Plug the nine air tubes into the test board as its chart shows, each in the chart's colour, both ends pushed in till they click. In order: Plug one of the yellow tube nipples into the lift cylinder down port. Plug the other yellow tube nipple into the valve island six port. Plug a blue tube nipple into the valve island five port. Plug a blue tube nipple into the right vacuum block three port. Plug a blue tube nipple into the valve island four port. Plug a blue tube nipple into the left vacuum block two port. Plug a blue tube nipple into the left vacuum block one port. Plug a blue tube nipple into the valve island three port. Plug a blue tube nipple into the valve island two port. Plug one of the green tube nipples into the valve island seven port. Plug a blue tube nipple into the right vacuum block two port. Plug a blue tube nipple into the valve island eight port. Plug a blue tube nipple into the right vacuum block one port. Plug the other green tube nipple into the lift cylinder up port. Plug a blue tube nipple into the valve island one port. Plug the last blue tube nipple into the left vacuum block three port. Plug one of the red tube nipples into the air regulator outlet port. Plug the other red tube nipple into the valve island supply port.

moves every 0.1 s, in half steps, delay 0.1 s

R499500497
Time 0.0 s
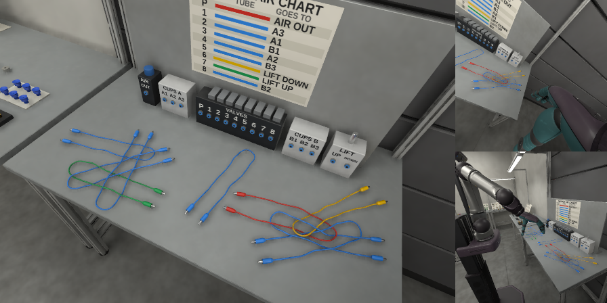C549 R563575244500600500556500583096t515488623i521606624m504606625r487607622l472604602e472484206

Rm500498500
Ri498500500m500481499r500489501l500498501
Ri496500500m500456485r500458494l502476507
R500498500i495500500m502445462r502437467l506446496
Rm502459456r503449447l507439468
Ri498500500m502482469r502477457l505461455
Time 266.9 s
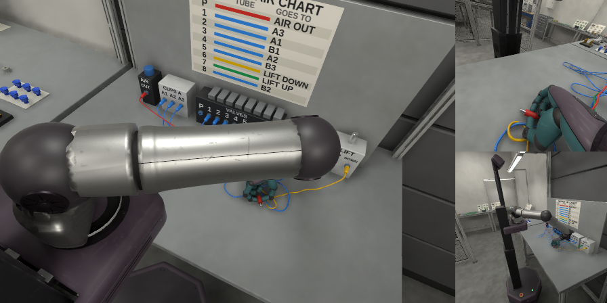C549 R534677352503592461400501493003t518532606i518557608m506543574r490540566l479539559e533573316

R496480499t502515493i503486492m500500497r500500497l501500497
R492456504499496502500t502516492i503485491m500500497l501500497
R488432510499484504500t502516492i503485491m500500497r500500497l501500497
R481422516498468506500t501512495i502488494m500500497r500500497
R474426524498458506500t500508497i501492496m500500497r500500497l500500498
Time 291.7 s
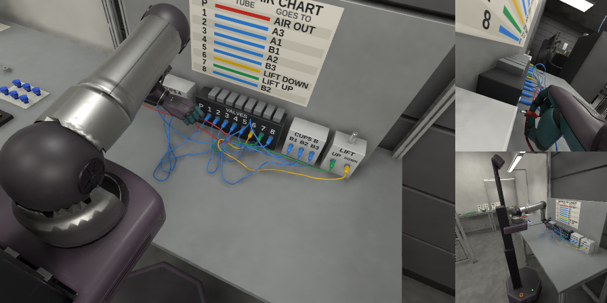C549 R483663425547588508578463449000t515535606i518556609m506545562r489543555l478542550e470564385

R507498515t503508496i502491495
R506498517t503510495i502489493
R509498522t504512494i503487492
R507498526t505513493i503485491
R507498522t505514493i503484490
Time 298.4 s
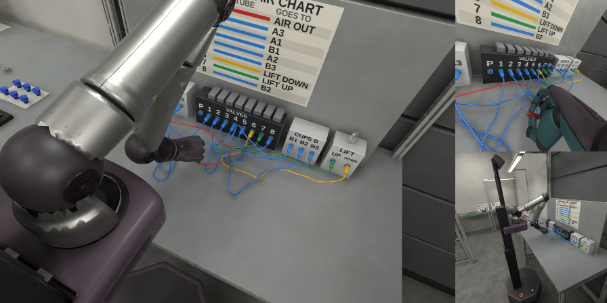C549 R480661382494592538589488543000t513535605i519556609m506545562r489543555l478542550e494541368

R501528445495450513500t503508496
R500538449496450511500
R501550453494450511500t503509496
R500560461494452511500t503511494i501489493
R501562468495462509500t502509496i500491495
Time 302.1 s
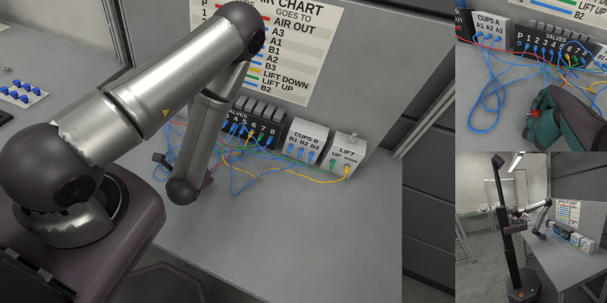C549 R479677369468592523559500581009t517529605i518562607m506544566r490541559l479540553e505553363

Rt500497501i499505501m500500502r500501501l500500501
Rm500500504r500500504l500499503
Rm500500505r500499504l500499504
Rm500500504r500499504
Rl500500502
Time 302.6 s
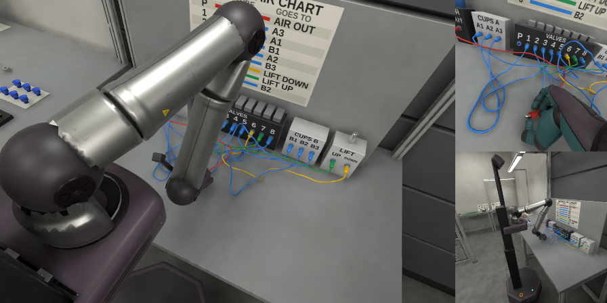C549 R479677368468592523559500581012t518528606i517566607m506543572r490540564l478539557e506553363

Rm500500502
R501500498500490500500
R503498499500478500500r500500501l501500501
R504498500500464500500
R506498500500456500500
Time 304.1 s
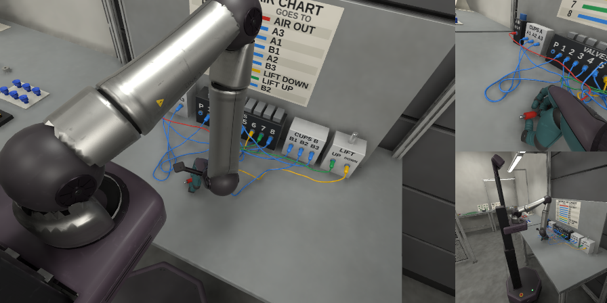C549 R481677368461592500500500600013t518527606i517567607m506543574r491540566l479539559e503546363

hold
Rt499499501
hold
hold
hold
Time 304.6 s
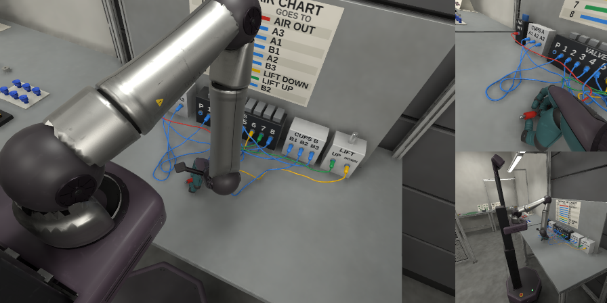C549 R481677368461592500499500600013t518527606i517567607m506543574r490540566l479539559e503546363

R501490498500494500500
R501478498500486500500
R500474500500474500500
R500474500500464500500
R503480503500458500500
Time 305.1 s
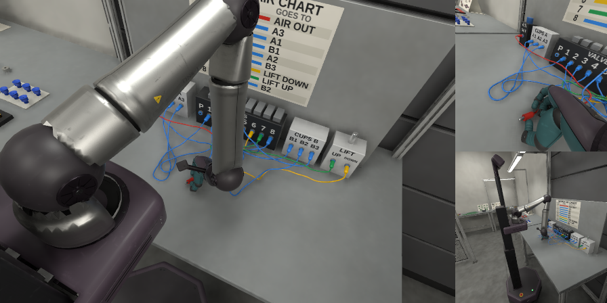C549 R481673368462592494485500599014t517527607i517567608m506543574r490540566l479539559e501543364

R505484504499456502500
R507488505499454502500
R507490505500454500500
R509492505500454500500
R508492507500454500500
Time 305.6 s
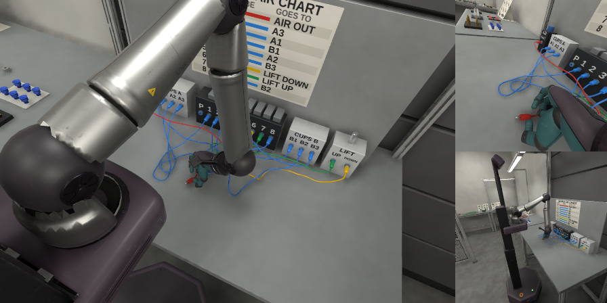C549 R483671368465592483456500590014t517527607i517567608m506543574r490540566l479539559e496541367

R510492508500454500500
R512492509500454500500
R509492505500466500500
hold
hold
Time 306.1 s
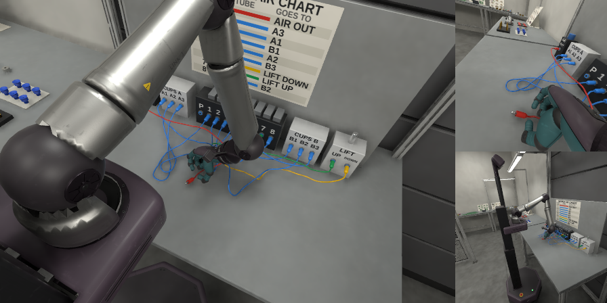C549 R485670370470592475436500577014t517527607i517567608m506543574r490540566l479539559e491542370

hold
hold
R501500498
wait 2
R490508492500494500500
R482516487500490500500
R473528481500484500500
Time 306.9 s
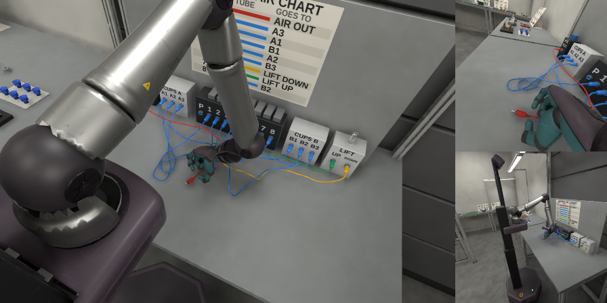C549 R484671369471592474433500575014t517527607i517567608m506543574r490540566l479539559e491543371

R474536479500482500500
R478538483
R489532489
R494522493
hold
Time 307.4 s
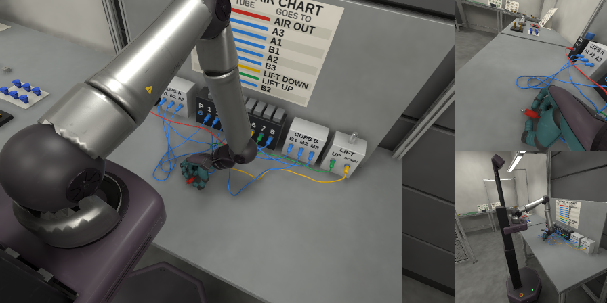C549 R481677366473592472428500570013t517527606i517567607m506543574r490540566l479539559e490548373

hold
hold
hold
Rt499500501
Ri500500501
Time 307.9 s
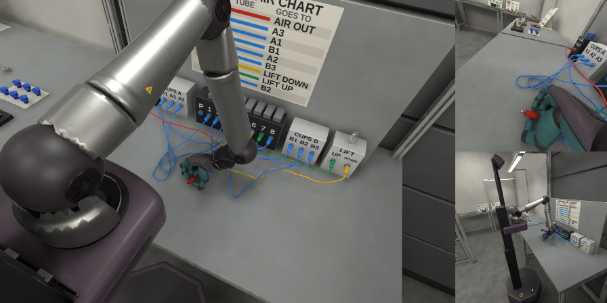C549 R481677366473592472428500570013t518527606i517567607m506543574r490540566l479539559e490548373

hold
R499508497500496500500
R499508497500492500500
R499508497500486500500
R500508496499484502500t498500502
R500508496499482502500i499501502
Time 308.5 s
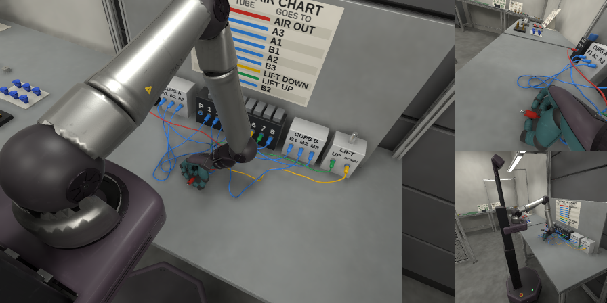C549 R481677366475592471425500566013t519527606i518566607m506543574r490540566l479539559e489548374

R500508496500480500500t496500501
R500508496500482500500t496499501
Rt495499501
hold
Ri499502502
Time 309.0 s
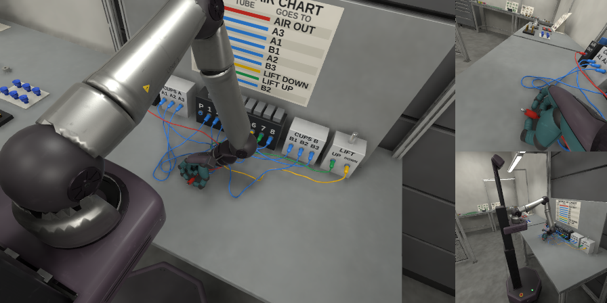C549 R481677366477592468419500558012t519528606i517566607m506543574r490540566l479539559e487549375

Rt495498501
hold
Rt494498501
Rt495498502
Rt495497502i499503502
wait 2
Rt499502501i501496501
Rt500503501
Ri501495500
Rt499504500i500495500
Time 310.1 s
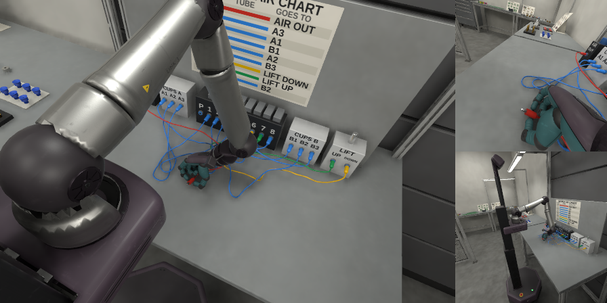C549 R481677366477592468418500558009t518529606i518563608m506543574r490540566l479539559e487549375

Ri500495500
Rt499500501
Rt499497501i500496501
Ri500496501
hold
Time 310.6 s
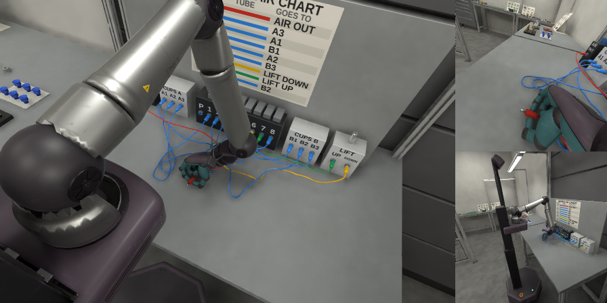C549 R481677366477592468418500558005t518530605i519556607m506543574r490540566l479539559e487549375

Ri500496501
Rt500505499i501497498m500500499r500500499l500500499
Rt500511496i502492495m500500497r500500497l500500497
Rt501517493i503488491
Rt500514494i502487492m500500497r500500497l501501497
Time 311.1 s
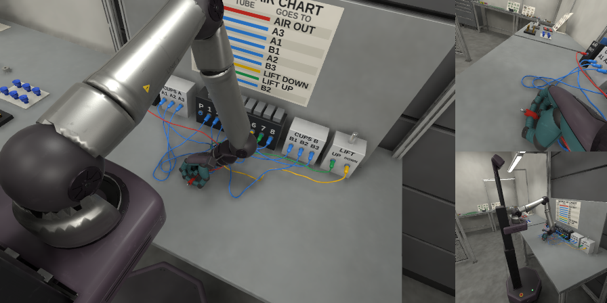C549 R481677366477592468418500558001t519534604i520555606m506543571r491540563l479539557e487549375

Rt500514494i502485492m500500497r500500497l501501498
Ri503485493m500500497l501501498
Rm500500497r500500497l500500498
hold
Ri503485492m500500497r499500497l500500498
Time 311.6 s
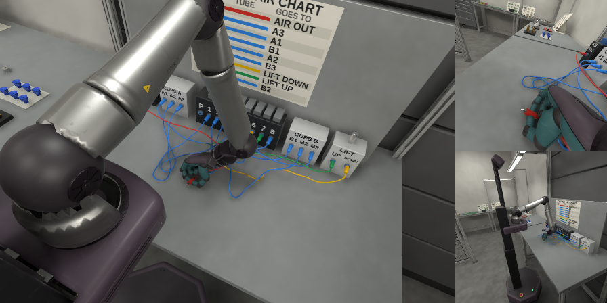C549 R481677366477592468418500558000t519534605i519555607m507544567r491540559l479540554e487549375

hold
R501506498m500500497r500501498l500501498
R501502498
R500490500
R499468504m500501499r499501499l500501499
R500440513500504500500
R498412527502514501500t501510495i503487492m500501499r499501499
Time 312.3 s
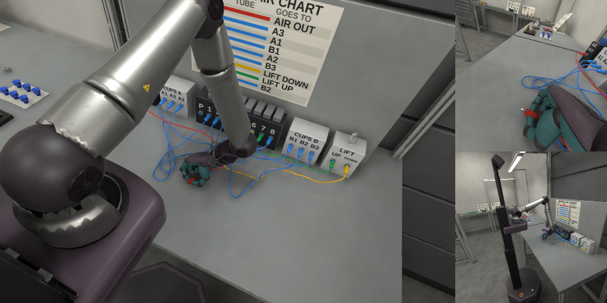C549 R481675367477592468418500558001t518534606i519556608m507544563r490541557l478542551e486546375

R498404540501526503500t501505497i502491495m500501499r500501499
R499416549503538503500t501504497i502492495r500502499
R497438552502544505500t500504497
R499458549504548506500
R498472546504550506500
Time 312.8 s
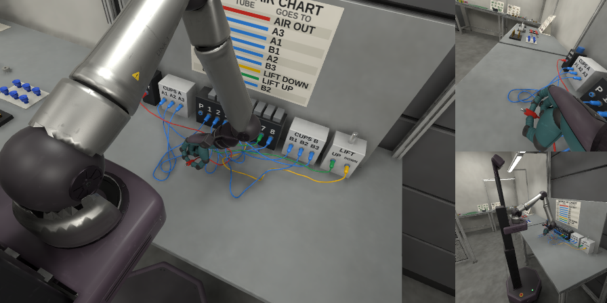C549 R480659376469592476434497575002t519534606i520556608m507545562r490543555l478542551e483533370

R498480540507552505500
R499486538507552503500
R498490533507550503500
R499492532507550503500
R499494530506550502500
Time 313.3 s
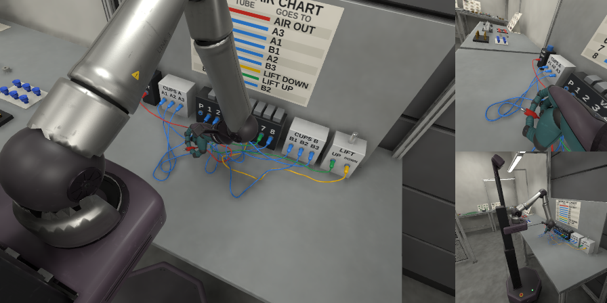C549 R480656384461592490460493591002t519534606i520556608m507545562r490543555l478542551e486529367

R498494529506550500500
R498496527506550500500
R497496525506552500500
R498498523508552501500
R498498523506552500500
